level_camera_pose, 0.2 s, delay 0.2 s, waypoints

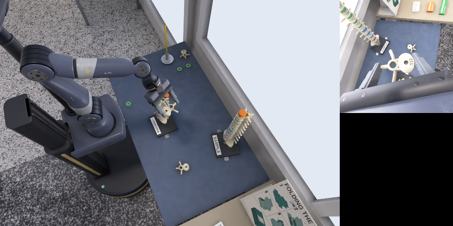R -27 866 429, 47 79 -38, -63 0 -78, 76. Base. Camera 1287, -3 91 42, 100 3 0
R493717357547579462437500422076 B500500500

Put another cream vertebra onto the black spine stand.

R485705377537576447418500443066
